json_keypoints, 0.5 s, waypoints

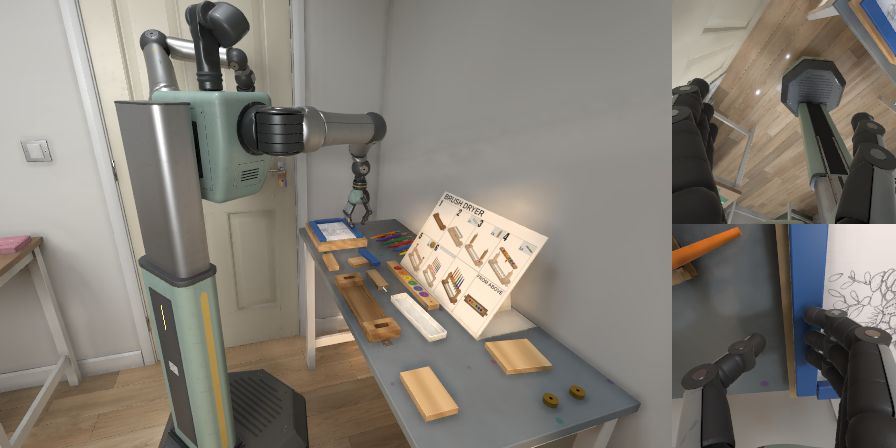R 627 -108 64, -2 2 -100, -80 59 3, 36, tips 0 -27 145, 23 26 148, 0 27 148, -23 27 148. L 400 279 392, 0 0 -100, 0 -100 0, 126, tips 0 76 145, 23 -74 147, 0 -74 147, -23 -74 147. Base. Camera -527 -842 575, 75 55 -36, 60 -80 1
{"right": {"points": [629.5, -110.7, 183.7, 649.9, -125.1, 63.0, 604.7, -91.7, 64.5], "thumb": [0.0, -26.7, 144.8], "index": [23.0, 26.4, 147.8], "middle": [0.0, 27.3, 147.6], "ring": [-23.0, 27.3, 147.6]}, "left": {"points": [400.1, 279.3, 512.4, 399.7, 206.0, 392.5, 399.6, 352.1, 392.3], "thumb": [0.0, 75.7, 144.9], "index": [23.0, -74.1, 146.5], "middle": [0.0, -74.1, 146.5], "ring": [-23.0, -74.1, 146.5]}, "base": [0.0, 0.0, 0.000]}

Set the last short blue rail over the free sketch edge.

{"right": {"points": [555.2, -181.5, 215.3, 577.9, -198.2, 95.1, 531.3, -163.5, 95.5], "thumb": [0.0, -28.7, 144.8], "index": [23.0, 27.4, 147.0], "middle": [0.0, 27.1, 146.8], "ring": [-23.0, 27.3, 146.9]}, "left": {"points": [397.3, 278.6, 514.1, 397.2, 205.5, 394.1, 397.1, 351.6, 394.0]}}
